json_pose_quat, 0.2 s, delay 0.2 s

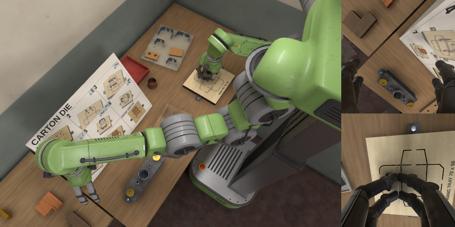R 329 -53 48, 13 -6 -99, -99 2 -14, 0, tips 18 -6 145, 18 5 146, -18 6 145, -18 -5 145. L 401 580 164, 0 0 -100, 71 -71 0, 126, tips 18 74 147, 18 -74 147, -18 -74 147, -18 74 147. Base. Camera 95 561 979, 25 -35 -90, -82 -57 0
{"right": {"position": [0.329, -0.053, 0.048], "rotation": [0.029, -0.695, 0.715, -0.067], "gripper": 0.000, "thumb": [0.018, -0.006, 0.145], "index": [0.018, 0.005, 0.146], "middle": [-0.018, 0.006, 0.145], "ring": [-0.018, -0.005, 0.145]}, "left": {"position": [0.401, 0.580, 0.164], "rotation": [0.000, -0.924, -0.383, 0.002], "gripper": 0.126, "thumb": [0.018, 0.074, 0.147], "index": [0.018, -0.074, 0.147], "middle": [-0.018, -0.074, 0.147], "ring": [-0.018, 0.074, 0.147]}, "base": [0.000, 0.000, 0.000]}

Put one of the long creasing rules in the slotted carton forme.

{"right": {"position": [0.327, -0.053, 0.046], "rotation": [0.023, -0.695, 0.716, -0.065], "thumb": [0.018, 0.016, 0.132], "index": [0.018, -0.028, 0.122], "middle": [-0.018, -0.026, 0.124], "ring": [-0.018, 0.028, 0.123]}, "left": {"position": [0.401, 0.581, 0.164]}}
